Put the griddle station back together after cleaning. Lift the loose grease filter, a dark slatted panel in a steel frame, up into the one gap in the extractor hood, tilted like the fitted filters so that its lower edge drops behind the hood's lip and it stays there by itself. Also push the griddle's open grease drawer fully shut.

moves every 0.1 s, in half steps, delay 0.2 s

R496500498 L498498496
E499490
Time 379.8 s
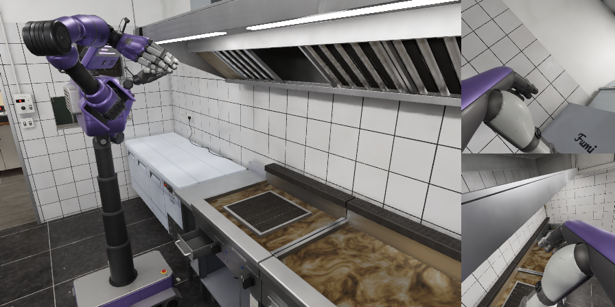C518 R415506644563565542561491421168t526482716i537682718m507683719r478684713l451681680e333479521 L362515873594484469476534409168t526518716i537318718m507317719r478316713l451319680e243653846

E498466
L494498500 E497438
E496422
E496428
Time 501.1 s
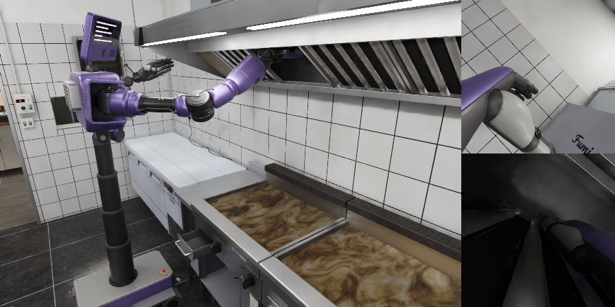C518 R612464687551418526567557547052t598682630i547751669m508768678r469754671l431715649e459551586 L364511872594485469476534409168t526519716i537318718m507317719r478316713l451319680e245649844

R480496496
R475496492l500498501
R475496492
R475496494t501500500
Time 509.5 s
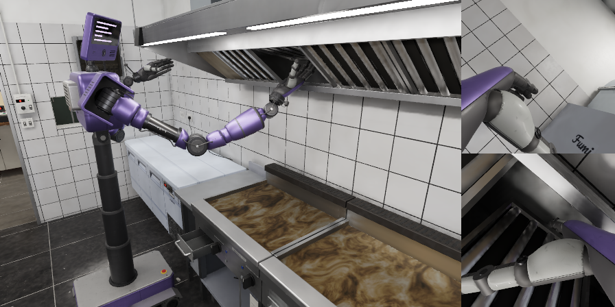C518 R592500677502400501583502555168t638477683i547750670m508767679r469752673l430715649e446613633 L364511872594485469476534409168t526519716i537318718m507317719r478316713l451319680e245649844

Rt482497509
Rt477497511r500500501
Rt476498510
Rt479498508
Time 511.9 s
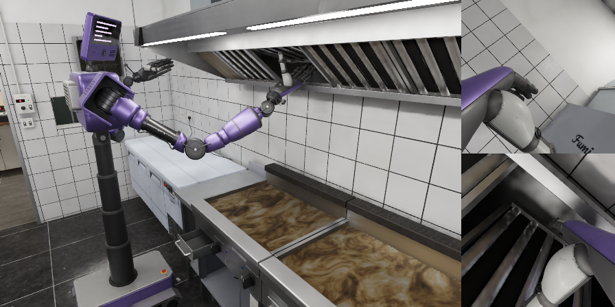C518 R592501677510401506583512554168t526472713i547750670m507767680r469753672l430715649e444617626 L364511872594485469476534409168t526519716i537318718m507317719r478316713l451319680e245649844

R493488493496500506500t502505502
R494486495497500508500t503509503
R494488496495500508500t503514505
R494488496495500506500t503517505
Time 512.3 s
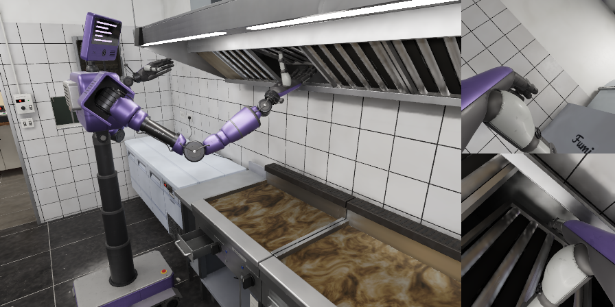C518 R592502676515402509582518554168t526470712i547750670m507766681r469751672l430715649e443618619 L364511872594485469476534409168t526519716i537318718m507317719r478316713l451319680e245649844

R494488496496500504500t506519506r500500501
hold
R494488498498498502500
hold
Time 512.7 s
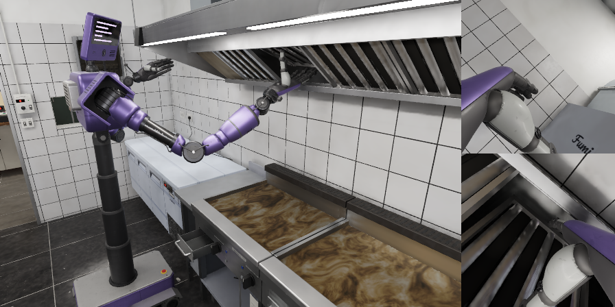C518 R592502676520403511582523553168t530477714i547751669m507769677r470752672l430715649e443618614 L364511872594485469476534409168t526519716i537318718m507317719r478316713l451319680e245649844

hold
R494490496
R492490499
R488490499496498500500
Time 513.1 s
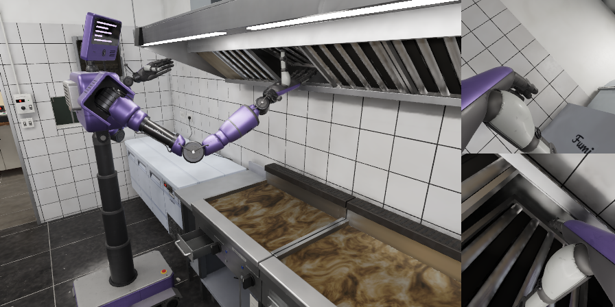C518 R592502676520403512582523553168t532481716i547751669m507770676r469752673l430715649e443618613 L364511872594485469476534409168t526519716i537318718m507317719r478316713l451319680e245649844

R486492497
R486492495496498500500
R486492495494498500500
R488488497
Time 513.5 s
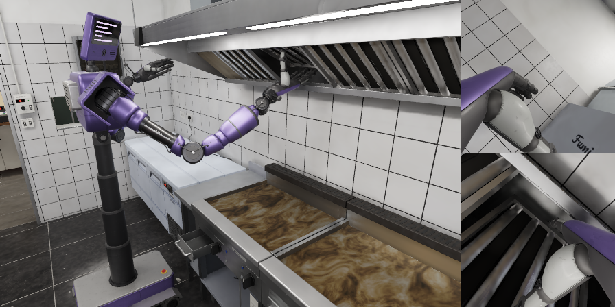C518 R591502676520403513582524552168t534481716i547751669m507770676r469752673l430715649e443618611 L364511872594485469476534409168t526519716i537318718m507317719r478316713l451319680e245649844

R490488499496500498500
R492490499
hold
hold
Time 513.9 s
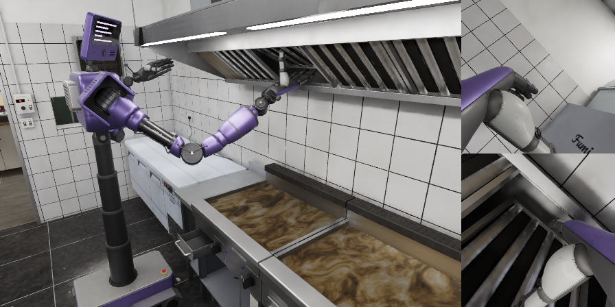C518 R589503676519403517582525552168t535482716i547751669m507770676r469752673l430715649e442618607 L364511872594485469476534409168t526519716i537318718m507317719r478316713l451319680e245649844

hold
R492488497498500502500
R490490497498500504500
R485492493496500506500
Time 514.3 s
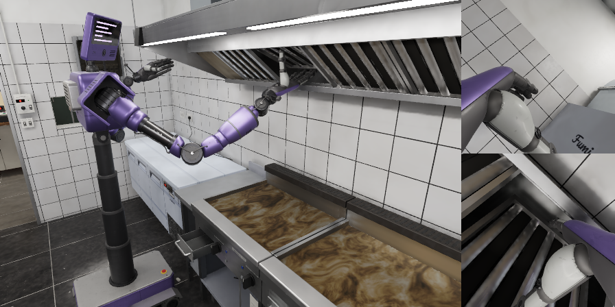C518 R589503676518403517582524552168t535482716i547751670m507770676r469752673l430715649e442618607 L364511872594485469476534409168t526519716i537318718m507317719r478316713l451319680e245649844

R483492489495500508500
R481492485495500508500
R481490485493500507500
R481492489493500507500
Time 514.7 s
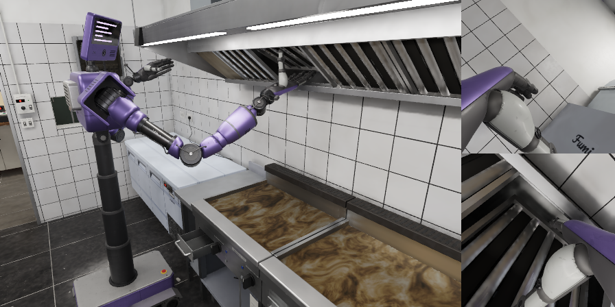C518 R588504676522404519581529551168t535482716i547751670m507770676r469752673l430715649e441618601 L364511872594485469476534409168t526519716i537318718m507317719r478316713l451319680e245649844

R483490489495500506500
R487490493496498504500
R491488493496500502500
R494490496498500500500
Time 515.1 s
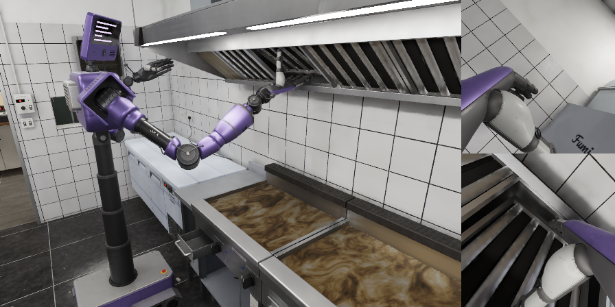C518 R585505674528407522579536550168t535482716i547751670m507770676r469752672l430715649e440615589 L364511872594485469476534409168t526519716i537318718m507317719r478316713l451319680e245649844

hold
hold
R494486498
R492486497498500502500
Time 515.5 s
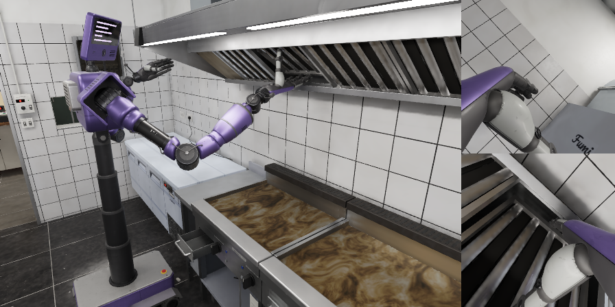C518 R585505673529407524578537550168t535483717i547751670m506771676r469752673l430715649e440615586 L364511872594485469476534409168t526519716i537318718m507317719r478316713l451319680e245649844

R483482489495500508500
R475478484489500517500
R468474480486500521500t503506502e514400401
R466480481484500521500t506501500
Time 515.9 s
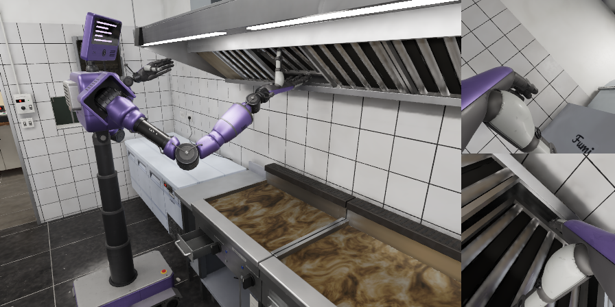C518 R584505673530408524578539549168t535485717i547751670m507770676r469752673l430715649e439613583 L364511872594485469476534409168t526519716i537318718m507317719r478316713l451319680e245649844

R466492483485498517500t505502501m500496504
R481498486t495508502
Rt494510502m500500501
R506508500498500500500t496508502
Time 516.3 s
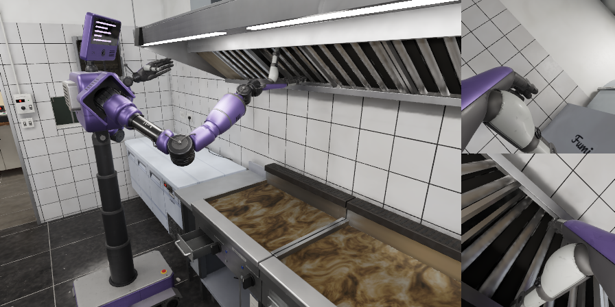C518 R577502669542415531572552545168t539492719i547750670m507763684r469752673l430715649e437597560 L363511871594484469476534409168t526519716i537318718m507317719r478316713l451319680e245649844

R506510500t500508502m500498502
Rm500498502
Rt499492498i498494507m500500501r501495505l505497505
Rt498482494i497496505m500500501r503488512l508498504
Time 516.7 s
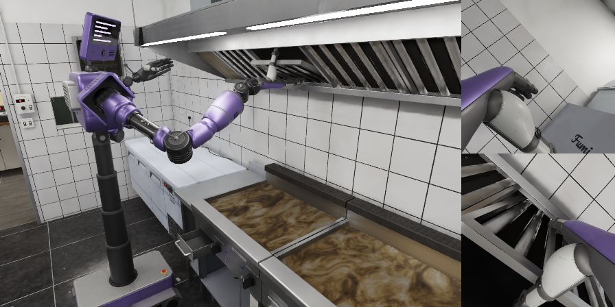C518 R576502669544417534571555544168t533497721i547750670m507765683r469752673l430715649e436593555 L363510871594484469476534409168t526519716i537318718m507317719r478316713l451319680e245649844

Rt499473491i495496505r504488512l510498503
Rt500474490i496496505r504487511l507498503
Rt497490496r506487511l504497504
Rt497501500i499495505m499503496r506487511
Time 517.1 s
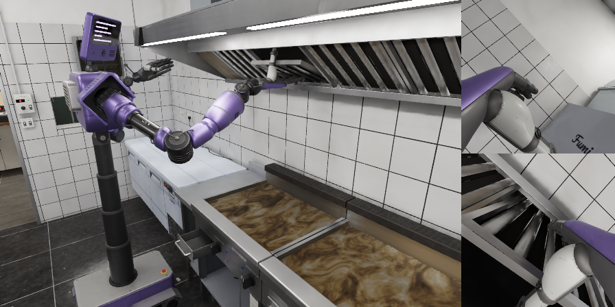C518 R577504669544417534570556544168t533473713i543746676m507764684r472743682l440713653e436592554 L364511872594485469476534409168t526519716i537318718m507317719r478316713l451319680e245649844

Rt497501500i499495505m500501498r506487511l502495506
Rt499497499l503494507
hold
hold
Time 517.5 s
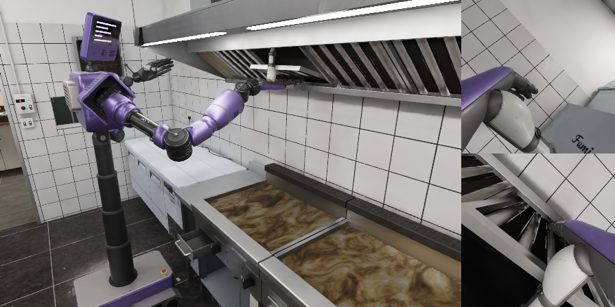C518 R578505670546419536569558543168t530467710i542743679m507762686r475741684l442709658e436588552 L364511872594485469476534409168t526519716i537318718m507317719r478316713l451319680e245649844

Rt499498499i502491508m500506494r497495504l496500500
Rt498497498i501492508m499501499r498487511l502490508
Rt497496498i500493507m499501499l502491508
Rl503492506
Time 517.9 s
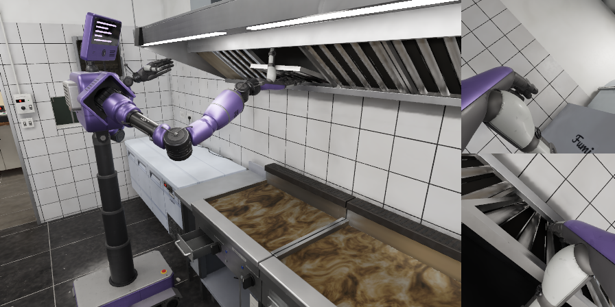C518 R578505670546419536569559543168t529463709i542742680m508761688r476739686l445700666e436588552 L364511872594485469476534409168t526519716i537318718m507317719r478316713l451319680e245649844

Rt499499500r500489508l502492505
Rl501495503
Rt500499500i501495505r500490507l501495503
Rt499499499r500491507l501496503
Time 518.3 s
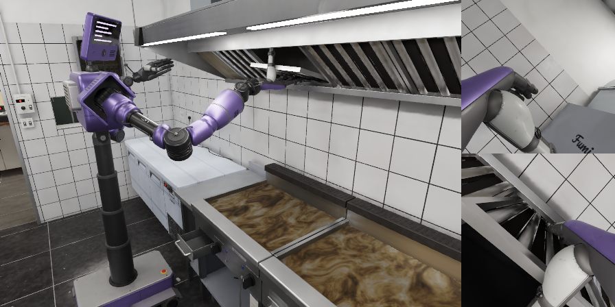C518 R578505670547419536569559542168t527459707i541740683m507760689r474735690l447689675e436588552 L364511872594485469476534409168t526519716i537318718m507317719r478316713l451319680e245649844

hold
hold
hold
Ri500487511m501500500r501486510l502491505
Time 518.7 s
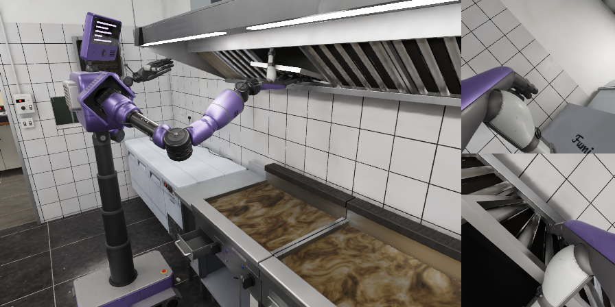C518 R578505669546419536569558543168t527459707i541738684m507760689r474732692l449685678e436588552 L364511872594485469476534409168t526519716i537318718m507317719r478316713l451319680e245649844

Rm500487512
Ri500489509m499487512l502493504
Rt499502501i501493506m499487512r501492505l501497502
Ri501495504m499489509
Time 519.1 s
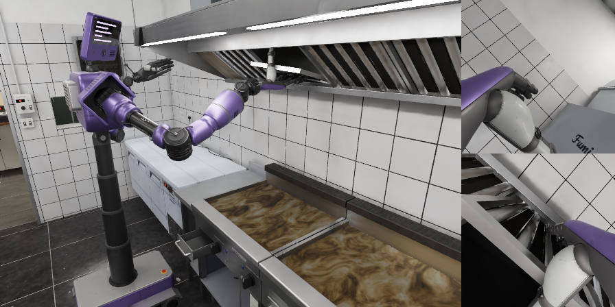C518 R578506670547420536569559542168t527458706i541734689m507756693r474727696l450680680e436588551 L364511872594485469476534409168t526519716i537318718m507317719r478316713l451319680e245649844

Rm499486511r501494504l500497501
Rm499485511r501493505l500498501
Rm499485510r501493505
hold
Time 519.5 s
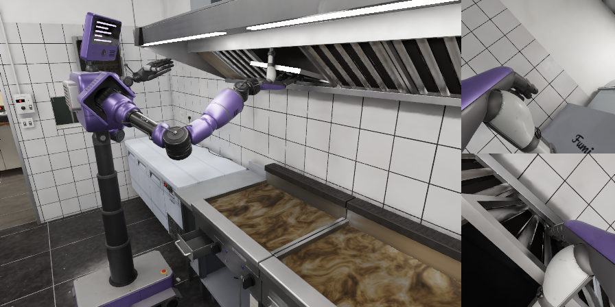C518 R578506669548420537568560542168t526459707i541730691m506745703r475723698l451676683e436586551 L364511872594485469476534409168t526519716i537318718m507317719r478316713l451319680e245649844

Ri501497503m500483512r501495503
R498474498i501496503m500485510r501494504
Rt499502501i500494504r501492504
Ri500492506m501486509r500491505
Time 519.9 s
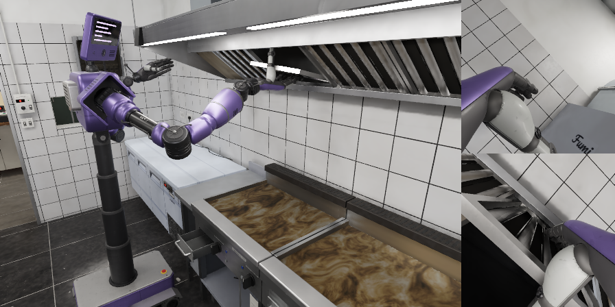C518 R578506669549421537568561541168t527459707i541726695m505738708r475718702l451673684e435585550 L364511872594485469476534409168t526519716i537318718m507317719r478316713l451319680e245649844

R498474500509500487500i500491506r500491505
R500470502i500491506r500491505
R500464504505500492500
R500460506502500494500
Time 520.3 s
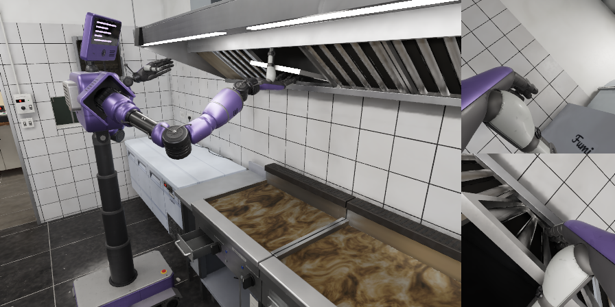C518 R578506669549421537568561541168t527459707i541724697m505736710r475714704l451673684e435585549 L364511872594485469476534409168t526519716i537318718m507317719r478316713l451319680e245649844

R501454510500500496500
R503456510496502500500e536480543
R507454509494502502500e538480547
R509452507492502503500i500493504r501495503e543484555
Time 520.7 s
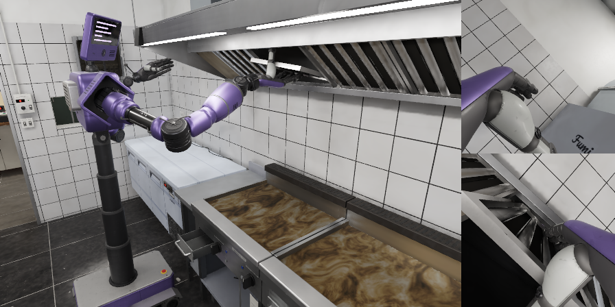C518 R578503670552425541565565539168t527459707i541722698m505734711r475712706l451673684e436574546 L364511872594485470476534409168t526519716i537318718m507317719r478316713l451319680e246649844

R511448507492502503500i500492505r501493503e543486557
R511448507494500504500r501492504e545484561
R508446505496500502500r500491504e538482553
R500454502498500498500t500502501m501492505r500491504e532488546
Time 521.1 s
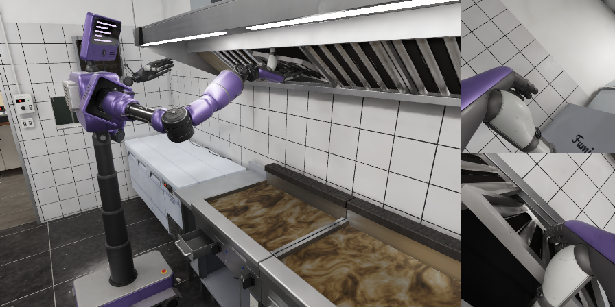C518 R581497673558433547559574532168t526460707i540721698m504732712r475709707l451673684e439564547 L364511872594485470476534409168t526519716i537318718m507317719r478316713l451319680e246649844

R491464493t498500500i501493505m500490506r500491504e523502534
R485472485505502490500e514514523
R478484482507502487500i501492505m500490506r501493503
R478486482507500485500i501491506r501492503
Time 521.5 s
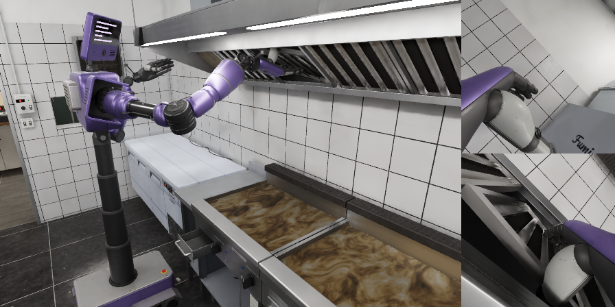C518 R582490674561439551555579529168t526461708i540719699m505730714r475704710l451673684e440557548 L364511872594485470476534409168t526519716i537318718m507317719r478316713l451319680e245649844

R481486485507500487500i500490506m501491505r501492503
R483484487507500487500i500490506m501491505r501492503
R487484491m501491505r501493503
R489488493m501491505r500494502
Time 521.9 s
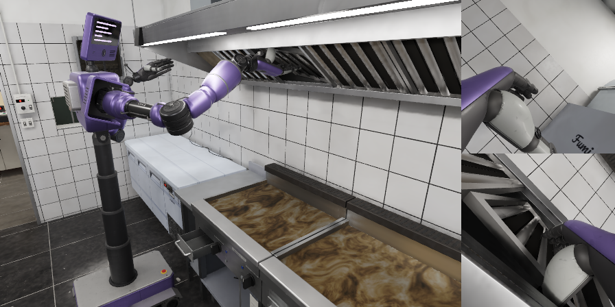C518 R578489671559436550558576530168t524460708i540713704m504725716r476697712l451673684e437557544 L364511872594485469476534409168t526519716i537318718m507317719r478316713l451319680e245649844

Ri501501500m501488506r500492503
Rt499497499i501499500m501488506
Rt498498499i501496502m501488506r500492503
Rt497495497i500491504m501492504r501496501
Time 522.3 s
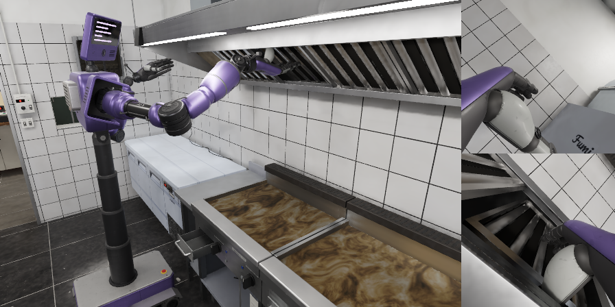C518 R576489670557435549559575530168t524460708i540705708m504722718r476692714l451673684e436557543 L364511872594485469476534409168t526519716i537318718m507317719r478316713l451319680e245649844

Rt501526509m501491505r500495501
Rt503535512i499491504m501492504r500497501
Rt504533511i499490505m501490505
Ri500488505m501489505r500498501
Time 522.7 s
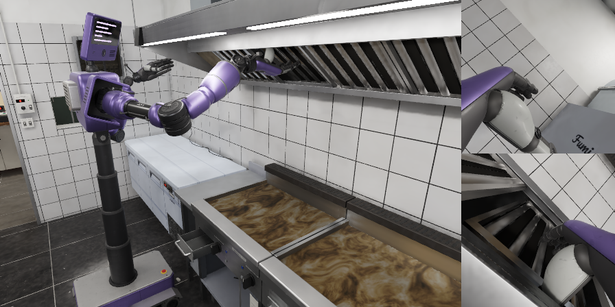C518 R576489670557435549559575530168t522464709i541700711m504720720r476688715l451673684e436557543 L364511872594485469476534409168t526519716i537318718m507317719r478316713l451319680e245649844

Rm502492504r501487503
Ri500491503m502493503r501487503
Ri501499500m501496502
Rm500494502
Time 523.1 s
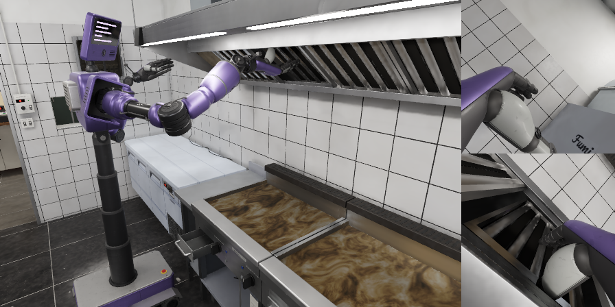C518 R576488670557434549559575530168t526497720i540687717m505712724r476679718l451673684e436557543 L364511872594485469476534409168t526519716i537318718m507317719r478316713l451319680e245649844

Rm500493503
Rm500493503
R498490498504500494500m500493503
Ri501500500
Ri500496501m501492503
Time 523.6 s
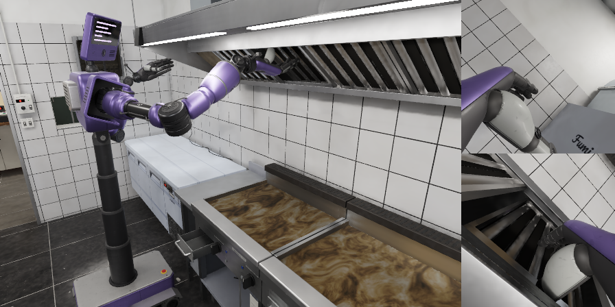C518 R576489670557434549559575531168t526497720i540685717m505708725r476674719l451673684e436558543 L364511872594485469476534409168t526519716i537318718m507317719r478316713l451319680e245649844

R496492496i500494502
R494494496505500494500i500493502m501492503
R494498496507500491500m500493503
R494506495511500487500m500493503
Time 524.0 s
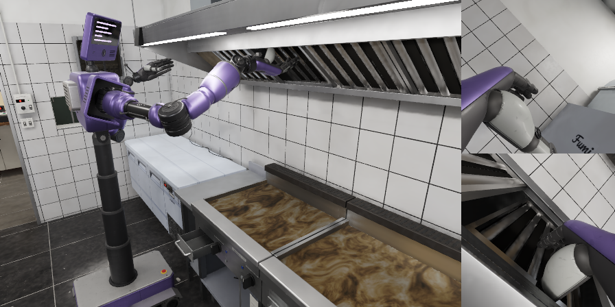C518 R576488670557434549560574531168t526497720i539679719m506704727r476674719l451673684e436558543 L364511872594485469476534409168t526519716i537318718m507317719r478316713l451319680e245649844

R491514493513500483500m500492503
R489522493514500481500i501499500m500491503e519574541
R489524491516500481500i500498501m500491503e520590549
R489524493518500478500i500497501m500491503e523604560
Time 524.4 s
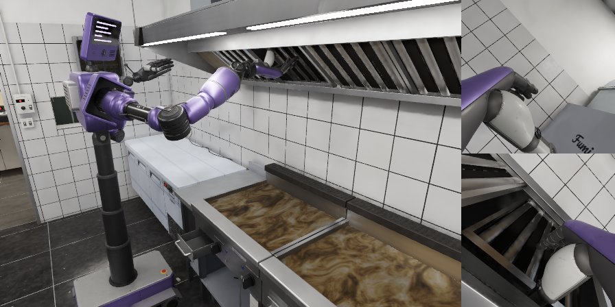C518 R575491669553428545564568535164t526497720i539672721m506702728r476674719l451673684e435562542 L364511872594485469476534409168t526519716i537318718m507317719r478316713l451319680e245649844

R489526493518500478500i500498500m500490503e522620570
R489526493518500478500i500493502m499487504e521642589
R489528491520500480500e517666611
R491526487522500480500e513680631
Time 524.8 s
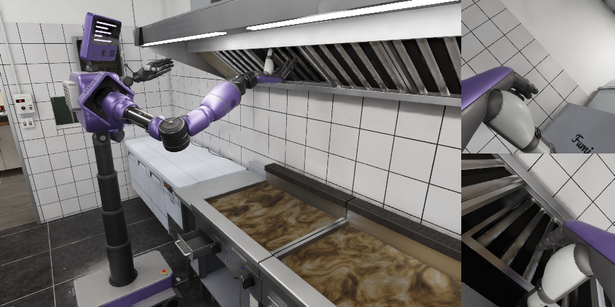C518 R572497667544419538571558541161t526497720i539667723m506700728r476674719l451673684e434575544 L364511872594485469476534409168t526519716i537318718m507317719r478316713l451319680e245648844

R489526485522500478500e506682648
R489526485522500476500m500490503e501678664
R487524483522500476500e494670679
R484524481524500476500
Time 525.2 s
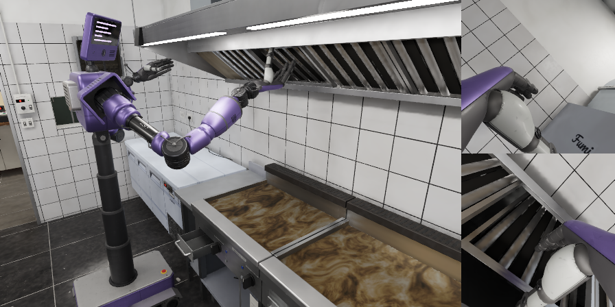C518 R570504665534411530576544547157t526497720i539662724m504698729r476674719l451673684e432606559 L364511872594485469476534409168t526519716i537318718m507317719r478316713l451319680e245648844

R476516476524502476500
R470510472522504478500
R461498467522504480500e483592662
R455492464522502480500
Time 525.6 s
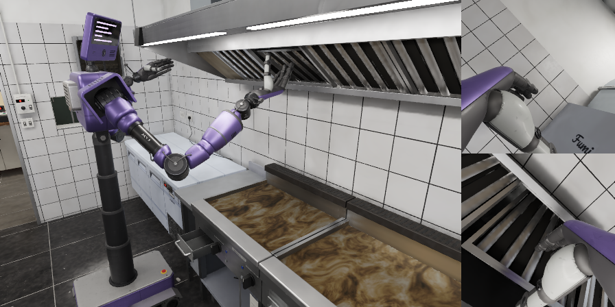C518 R566509662524405522579532552156t526497720i539662724m504696730r476674719l451673684e428624574 L364511872594485469476534409168t526519716i537318718m507317719r478316713l451319680e245648844

R455488465521502482500
R459488469519502484500
R470488474515502487500
R480490480513502489500m500495502
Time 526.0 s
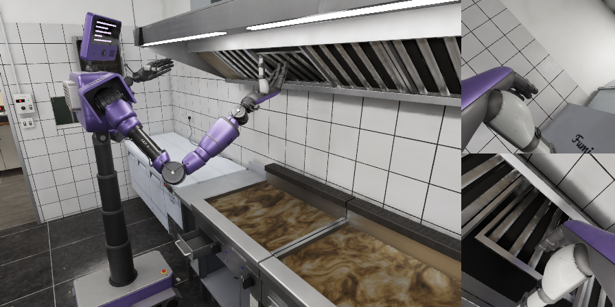C518 R557509656516402513582521554155t526497720i539662724m505693731r477674719l451673684e421637587 L364511872594485469476534409168t526519716i537318718m507317719r478316713l451319680e245648844

Rm500495501
R495494490
hold
hold
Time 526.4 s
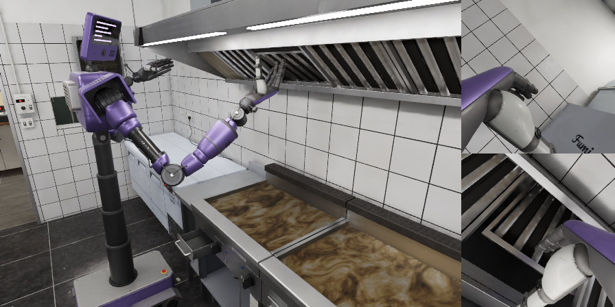C518 R554508654513401509582516555153t526497720i539662724m504689732r477674719l451673684e419641593 L364511872594485469476534409168t526519716i537318718m507317719r478316713l451319680e245649844

Rt525515502i502522494m501531487r497531489l493515491
Rt578559491i506571465m505587437r493571460l480540468
Rt600606461i507582449m506588431r493571455l481536471
Rt567636428m504550452r496539470l487524477
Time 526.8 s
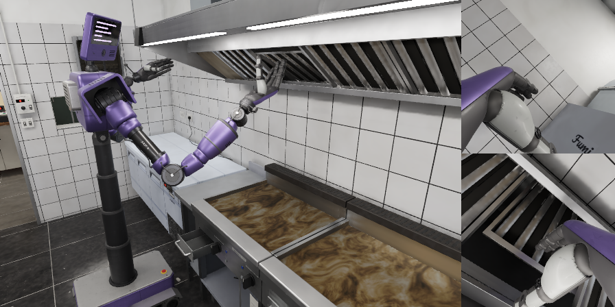C518 R553507653512401508582515555168t560515722i542692715m506727714r473709706l444687676e419642595 L363511872594484469476534409168t526519716i537318718m507317719r478316713l451319680e245649844

Rt498625422m500506493r499514485
Ri500506492m498493511l498506493
Rt471533480m498492511r500504496
Rt485510495i500502498l499502497
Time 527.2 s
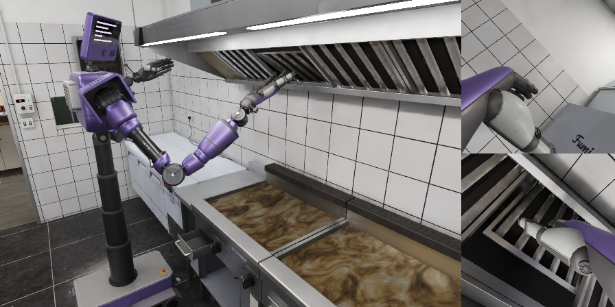C518 R554508653511401507583513555075t621661643i547749672m509775670r469751673l433708658e419642597 L364511872594485469476534409168t526519716i537318718m507317719r478316713l451319680e245649844

Rt491505499
Rl500499500
R498496498t499502498l498507491
R498490498t501501499
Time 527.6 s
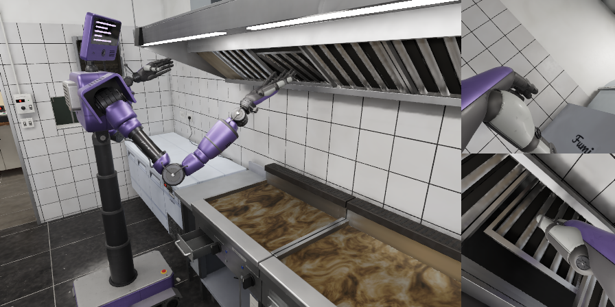C518 R554507653511401507583513555053t598680632i547751669m508768678r469754670l432707659e419643598 L364511872594485470476534409168t526519716i537318718m507317719r478316713l451319680e245649844

R498482498498500500500t502500498
R498476500498500502500
R500470500498500504500t500500499
R498466502496500504500t498501500
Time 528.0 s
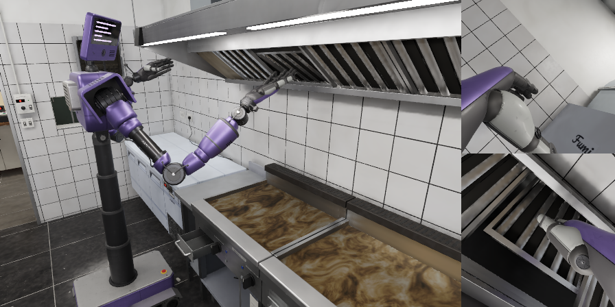C518 R554505654511401508583513554053t598681630i547751669m508769678r469754670l431711655e420642597 L364511872594485470476534409168t526519716i537318718m507317719r478316713l451319680e245649844

R498464502496500504500
R500466502496500506500
R502462502496500504500
R506458502496498504500m499498502
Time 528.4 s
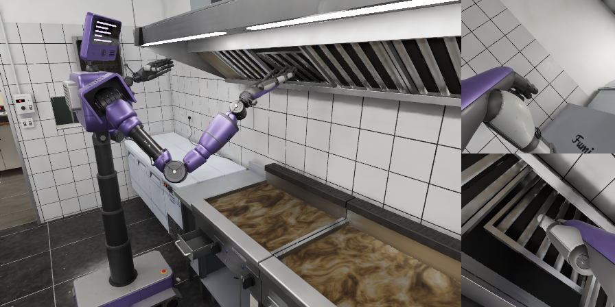C518 R555499655517402511582520553052t597682630i547751669m509770677r469754670l431711655e424634586 L364511871594484469476534409168t526519716i537318718m507317719r478316713l451319680e245649844

R508456503496498502500
R510458499496498502500m497497503
R512460497496498504500
R514460495496498504500m497498503
